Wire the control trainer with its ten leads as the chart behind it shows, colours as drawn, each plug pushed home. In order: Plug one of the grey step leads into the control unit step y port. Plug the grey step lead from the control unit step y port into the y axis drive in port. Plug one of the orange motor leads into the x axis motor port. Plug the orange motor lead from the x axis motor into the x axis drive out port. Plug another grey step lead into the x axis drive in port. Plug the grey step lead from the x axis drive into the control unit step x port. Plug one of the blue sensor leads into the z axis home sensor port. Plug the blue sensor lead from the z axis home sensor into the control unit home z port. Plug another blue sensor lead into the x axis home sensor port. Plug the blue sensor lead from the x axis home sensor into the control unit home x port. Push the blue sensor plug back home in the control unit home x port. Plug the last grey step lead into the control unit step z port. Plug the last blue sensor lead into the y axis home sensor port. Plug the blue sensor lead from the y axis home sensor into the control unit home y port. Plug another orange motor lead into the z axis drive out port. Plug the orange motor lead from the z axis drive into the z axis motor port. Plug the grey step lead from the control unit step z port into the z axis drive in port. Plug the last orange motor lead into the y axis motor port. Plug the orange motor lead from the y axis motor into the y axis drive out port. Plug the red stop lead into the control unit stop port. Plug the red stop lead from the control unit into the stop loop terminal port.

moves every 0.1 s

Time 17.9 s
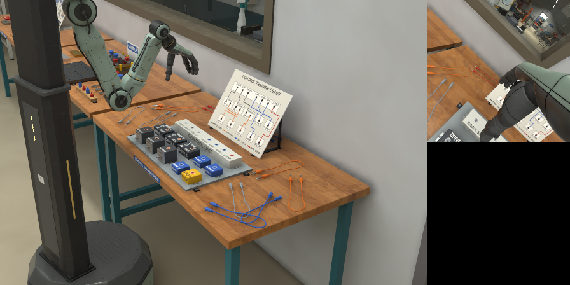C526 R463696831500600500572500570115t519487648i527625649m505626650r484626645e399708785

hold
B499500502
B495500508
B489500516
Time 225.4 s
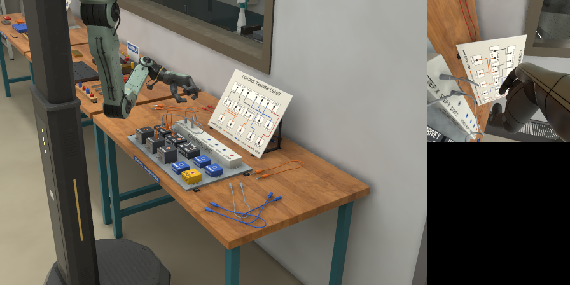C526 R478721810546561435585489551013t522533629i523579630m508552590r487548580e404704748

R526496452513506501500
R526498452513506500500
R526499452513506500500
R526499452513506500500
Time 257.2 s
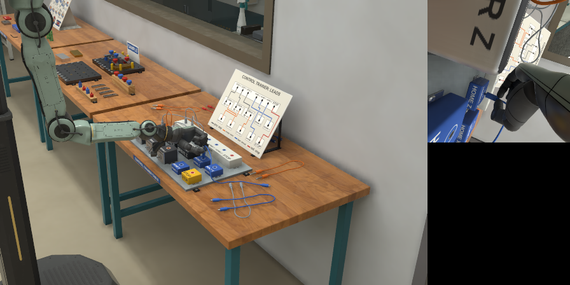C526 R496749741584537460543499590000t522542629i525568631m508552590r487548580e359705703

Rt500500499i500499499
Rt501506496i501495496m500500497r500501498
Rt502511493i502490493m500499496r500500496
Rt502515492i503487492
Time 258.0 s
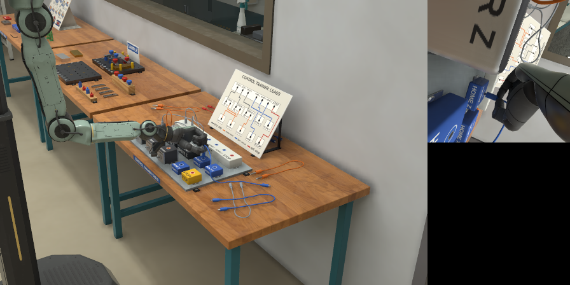C526 R496749741584537460543499590000t521546628i525564631m508552583r487548573e359705703

R498507499m500500496r500501497
R498509499i503483489m500500496r500501497
R497511498499500501500m500501497r500501497
R497513497
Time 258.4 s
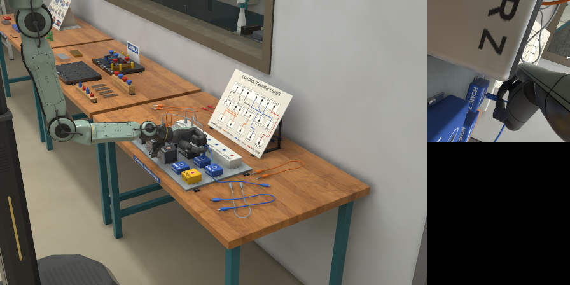C526 R496749741584536461543498590000t520547627i525565631m509552578r487550570e359705703

R497514497
R497515496m500501499r500502499
R497515495
hold
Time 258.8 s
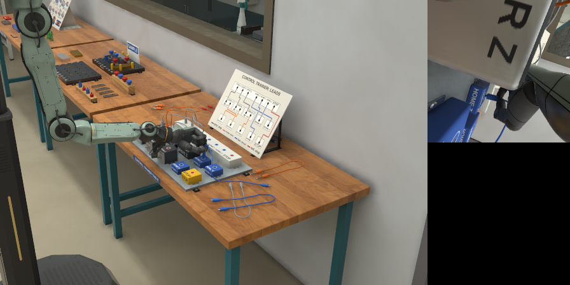C526 R496750742585536461543498590000t518547627i525565631m508554576r487552568e360705703

hold
R496513493
R496513491
R496513490
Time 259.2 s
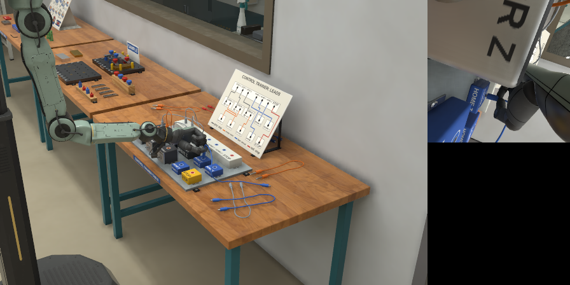C526 R496750742585536461543497590000t519548627i525565631m508554576r487552568e360705703

R495513490
R495514491
R496516493
hold
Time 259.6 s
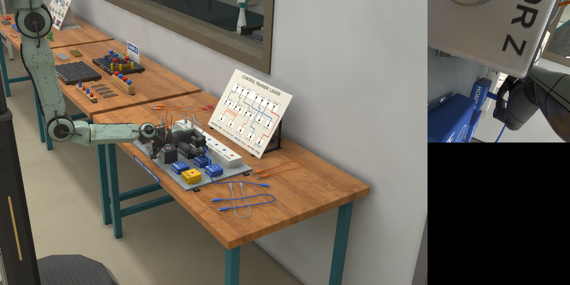C526 R495750740585536461543497590000t520548627i525566631m508554576r487552568e359705703

hold
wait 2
Rt505513493i504483490r500499500
R498512495t504505497i502493494m500499504r500498504
R498511495t503493502i500506498m499501508r500499506
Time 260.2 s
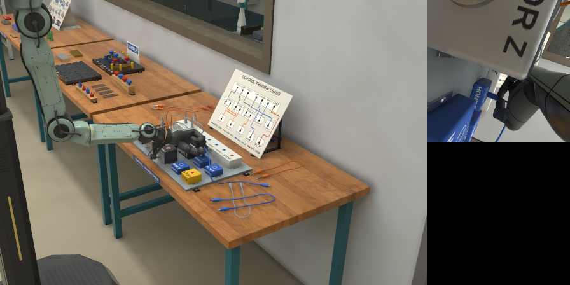C526 R495751740584536461543498590000t520547626i525567630m508553579r487550570e359705703

R499509496t502486502i498513500m499499512r500497509
R499506498t503485503i498513501r500498508
R501498500i498510500r500499506
R500494502t501497500i500503500m500500502
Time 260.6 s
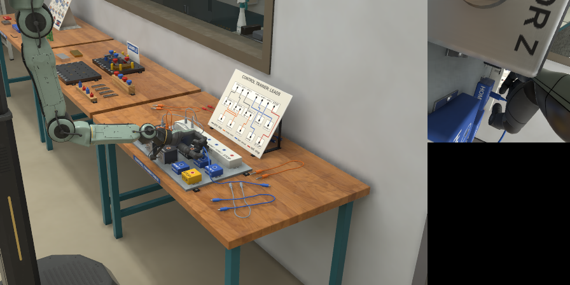C526 R495752740584537460543499590015t523533629i523581630m508552589r487549579e359705703

R498494503i500499500r500500501
R496495504t499501500
R493495505t499501500i500498500
R490493506
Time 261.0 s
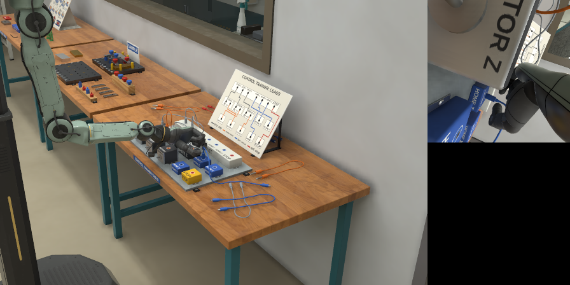C526 R493750741584537460543499590013t522533629i523580631m508552590r487548580e357705702

R487489506
R486483507
R486477506
R489470505501501499500
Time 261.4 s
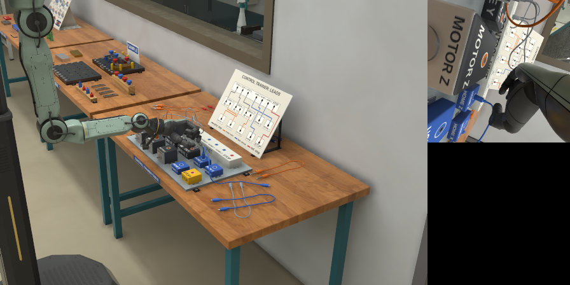C526 R486741745584537460543499590013t522534629i523579631m508552590r487548580e352705700

R492464502502502499500
R496460498504504498500
R499460494507506497500
R501463490509509496500
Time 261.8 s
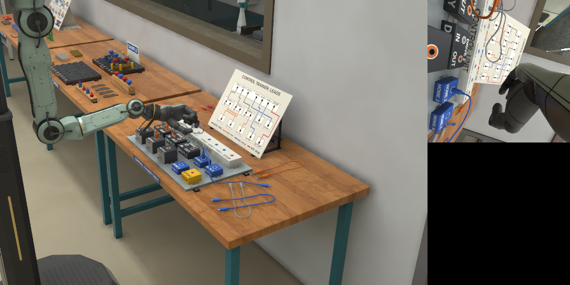C526 R485723743582538457549490586013t522534629i523579631m508552590r487548580e349705699

R502468488510510496500
R503473488511511495500
R503478487512512494500
R502482487512512494500
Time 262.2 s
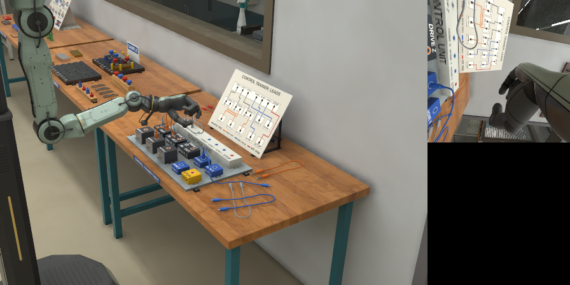C526 R486713737577541451562472574013t522534629i523579631m508552590r487548580e349705699

R502485487512511494500
R502487488512511495500
R502489489511511495500
R502491491509510496500
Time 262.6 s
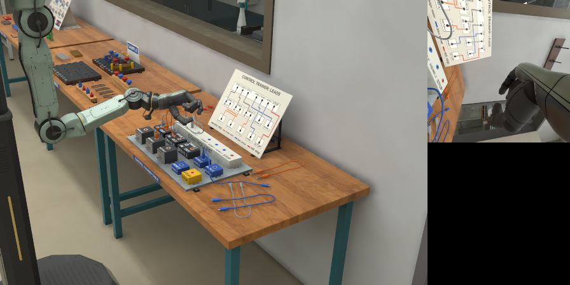C526 R486707731572545447570455556013t522534629i523579631m508552590r487548580e350705699

R501494493507508497500
R501496496505505497500
R500498497503503498500
hold
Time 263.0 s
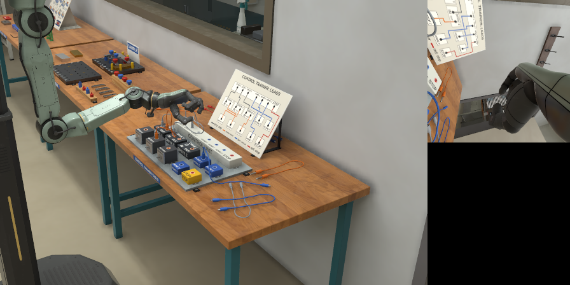C526 R486706730570546445572449548013t522534629i523579631m508552590r487548580e352705700

hold
R500500500500500500500
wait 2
B506500500
B516500500
B528500500
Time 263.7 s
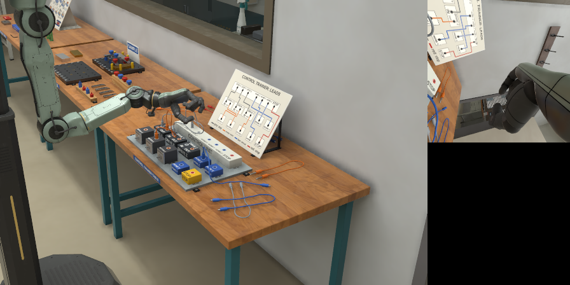C526 R488705731570546445571449548013t522534629i523579631m508552590r487548580e354705702

R504503502 B538500500
B546500501
B551500501
B555500501
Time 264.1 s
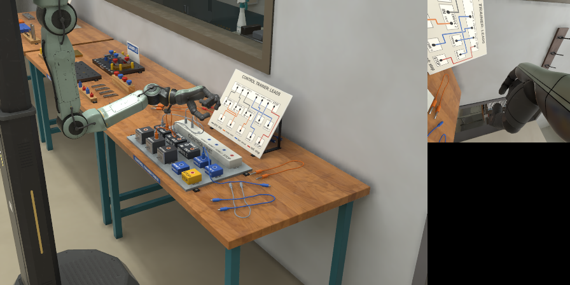C526 R503706740570546445571449548013t522534629i523579631m508552590r487548580e371705712

B556500500
B554500500
B550500501
B544500501
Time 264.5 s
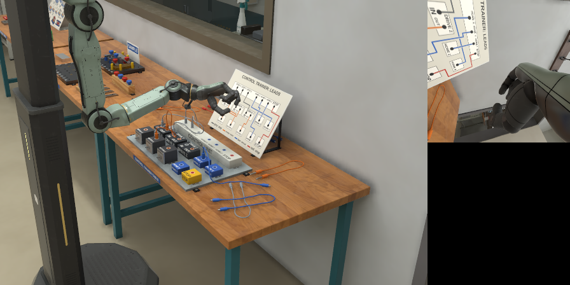C526 R526706755570546445572449548013t522534629i523579631m508552590r487548580e391705725

B535500500
B525500500
B513500500
hold
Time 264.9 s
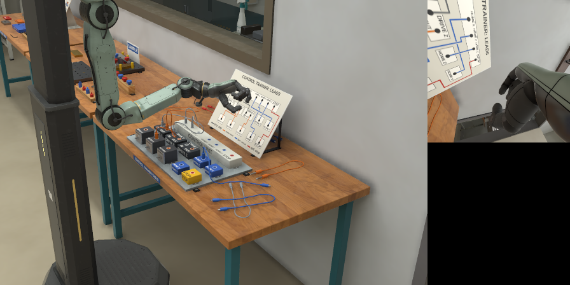C526 R536706761570546445572449548013t522534629i523579631m508552590r487548580e401705731

hold
hold
hold
hold
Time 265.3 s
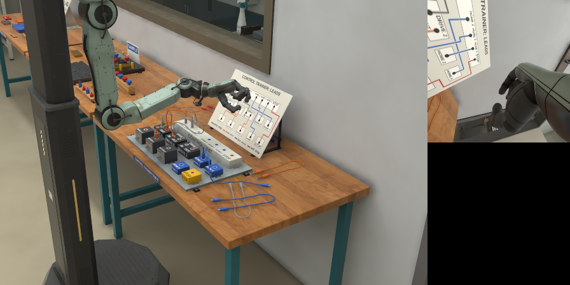C526 R535706760570546445571449548013t522534629i523579631m508552590r487548580e400705731

hold
hold
hold
hold
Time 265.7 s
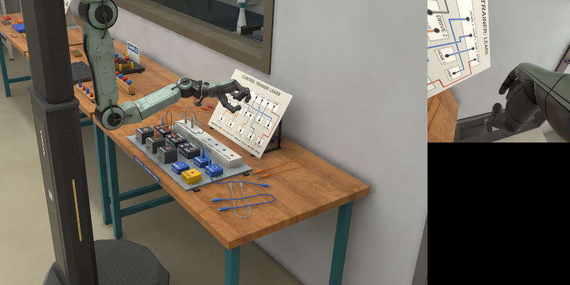C526 R535706760570546445571449548013t522534629i523579631m508552590r487548580e400705731

hold
R501501498501501500500
R501501495502502499500
R501501493504504498500
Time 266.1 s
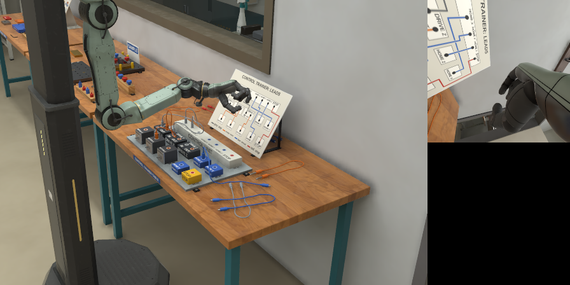C526 R536706759569547445572448546013t522534629i523579631m508552590r487548580e401705731

R501503490507506497500
R502504487510509496500
R503505485511510495500
R503505484512511495500
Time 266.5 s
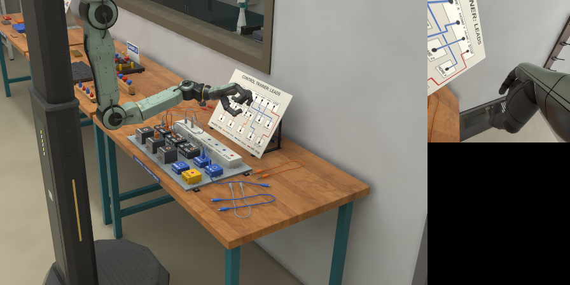C526 R536708754565551444573438529013t522534629i523579631m508552590r487548580e402705731

R503506484512512495500
R503506484512512495500
R503506483512512495500
R503507483512512495500
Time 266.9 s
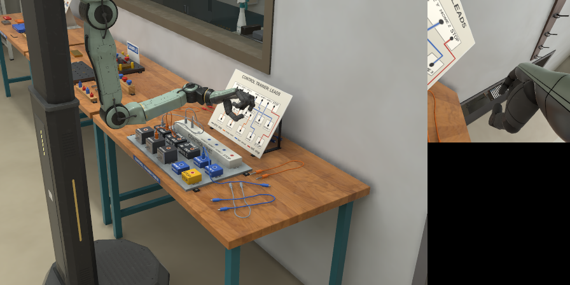C526 R537711746559557443571430504013t522534629i523579631m508552590r487548580e405705733

R503507483512511495500
R503507483512511495500
R503507483513512495500
R504508483513512495500
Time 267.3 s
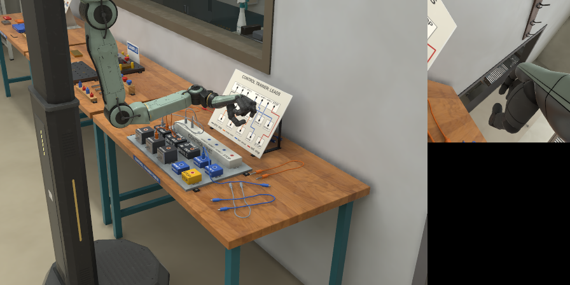C526 R539714739554563445563426477013t522534629i523579631m508552590r487548580e409705735

R504509483512512495500
R503509483512512496500
R503508483512511496500
R503509483512511495500
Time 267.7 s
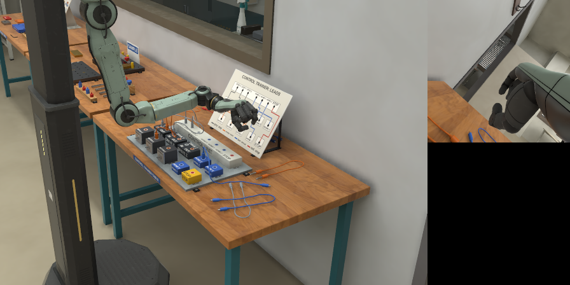C526 R540719731550570449552429453013t522534629i523579631m508552590r487548580e414704737

R503510483512512495500
R503510483512512495500
R503511483513512495500
R503511483513512495500
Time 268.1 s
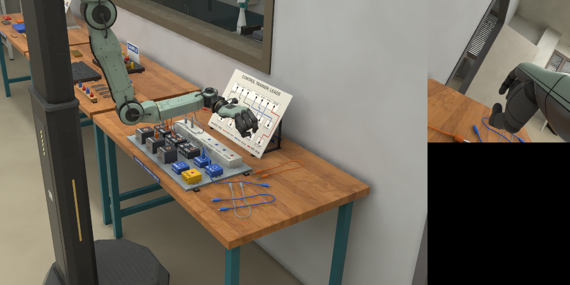C526 R542724724547576454536436432013t522534629i523579631m508552590r487548580e420703738

R503512484512511495500
R503512484512511495500
R503513484513512496500
R503514484513512496500
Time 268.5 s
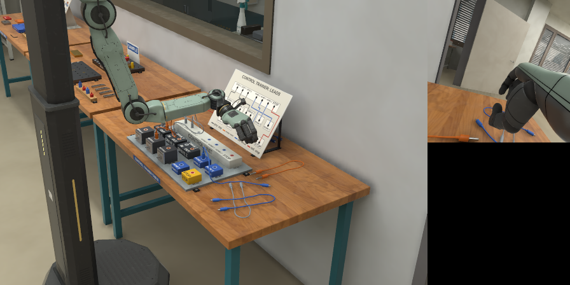C526 R543730717545580462518450416013t522534629i523579631m508552590r487548580e425701738

R503515484512511495500
R503517484512511495500
R503518485512512495500
R502521485513512495500
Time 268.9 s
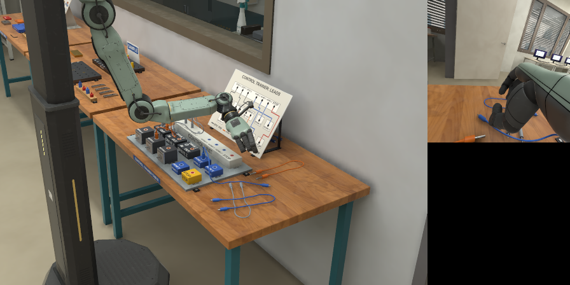C526 R544737710546583469499466406013t522534629i523579631m508552590r487548580e431700737

R502523486513511495500
R502526487512510496500
R502529489510510496500
R502527492508508497500
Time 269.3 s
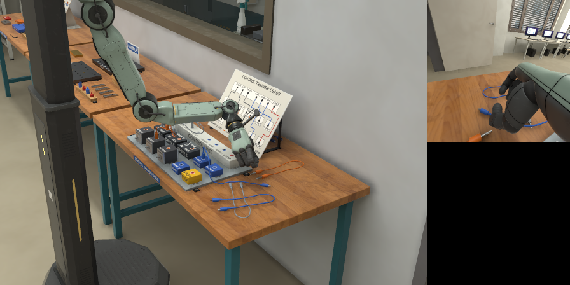C526 R546749705548585477482484403013t522534629i523579631m508552590r487548580e436698735

R501524494506505498500
R500517496504503499500
R499511498
R500506499
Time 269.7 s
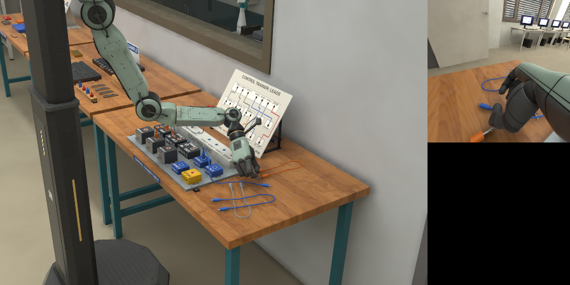C526 R546757703548585480476491403013t522534629i523579631m508552590r487548580e438697735

R500503500500500500500
hold
hold
hold
R502502499t500502500i500497500
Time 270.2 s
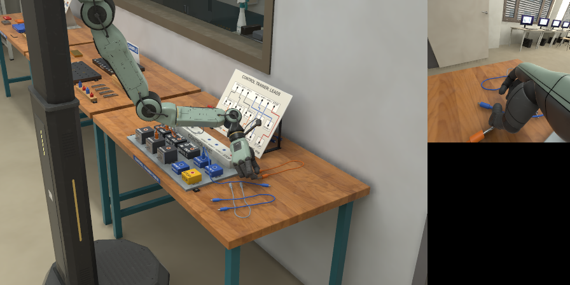C526 R546758703548585480476491403013t522534629i523579631m508552590r487548580e439697735

R506506498t500501499i500498499
R510510498t501505498i501494498m500500497r500500497
R513512497501500499500t500501500i500499500m500501500r500500499
R512513497t500501500i500498500
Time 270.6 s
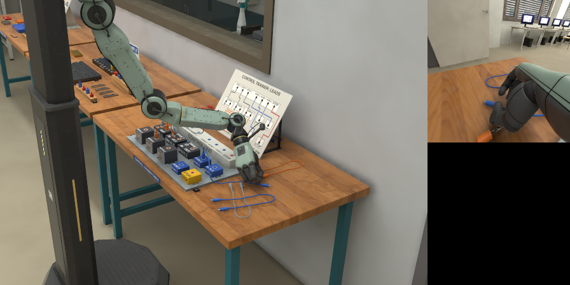C526 R551763702549585480476492403008t522537628i524576630m508553588r487548578e444694735

R510512498t501504499i501495499m500500498r500500498
R506510499t500499500i500500501m500500501r500500501
R503508499t500499501i500502501
R501507499
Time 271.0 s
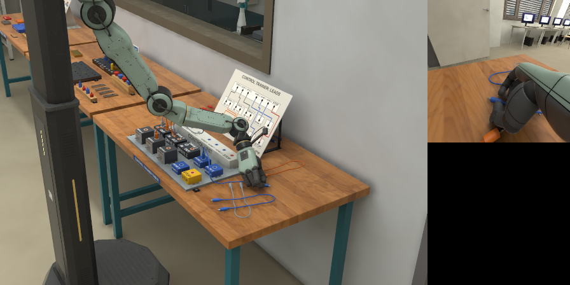C526 R553767701549585480476492403008t522537628i524575631m508553590r487548579e450691735

R499506499
R499504498
R499503498
hold
R499503499
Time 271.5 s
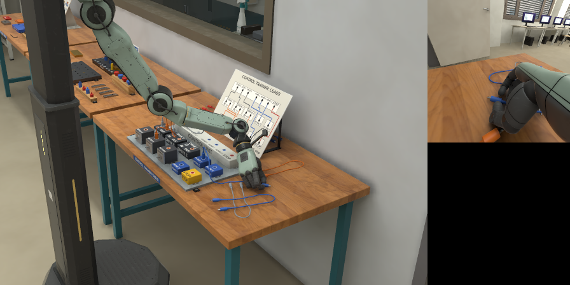C526 R553768701549585481476492403008t523537628i524576631m508553590r487548579e450691735

hold
Rt499499501
Rt499501501i500498500
Rt499505501i500495500
Rt499504501i500495500
Rt499503500i500495500
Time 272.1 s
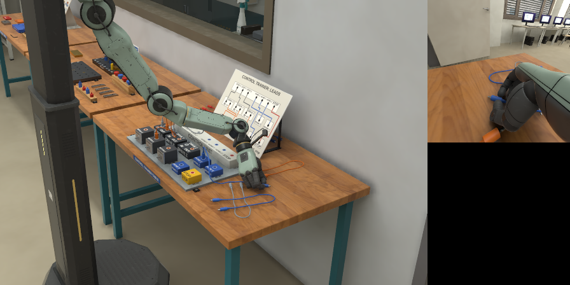C526 R553768701549585481476492403002t523540629i524572631m508553590r487548579e450691735

Ri501495500
Rt499502500i501495500
Rt499498500i500499499
Rt499502499i500497498m500500498r500500499
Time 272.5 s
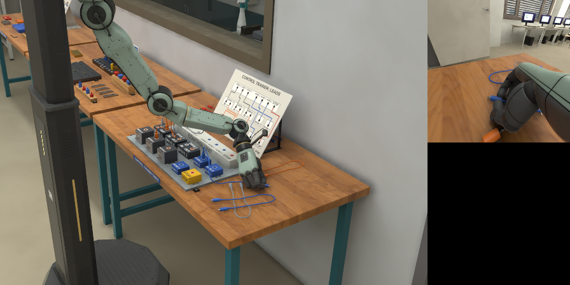C526 R553769701549585481476492403001t523541628i525568631m508553590r487548579e450691735

Rt499503499i500495498m500499496r500500496
Ri501495498
Rm500500496r500500496
Rm500500496r500500497
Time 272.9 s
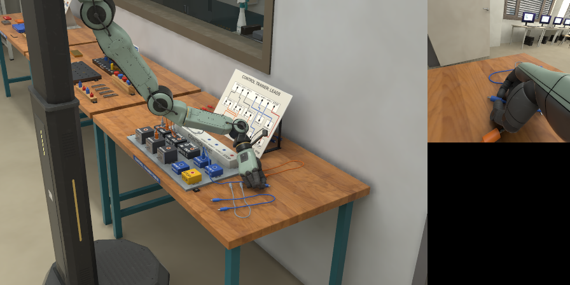C526 R553769701549585481476492403000t523541628i525567630m508552585r487549575e450691735

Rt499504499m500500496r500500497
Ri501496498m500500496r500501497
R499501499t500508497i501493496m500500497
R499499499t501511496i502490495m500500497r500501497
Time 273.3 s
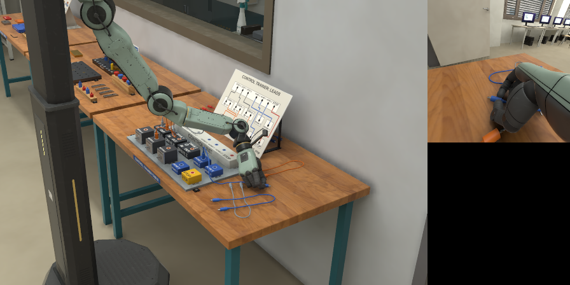C526 R553768701549585481476492403000t523541628i525567630m508552580r487549571e450691735

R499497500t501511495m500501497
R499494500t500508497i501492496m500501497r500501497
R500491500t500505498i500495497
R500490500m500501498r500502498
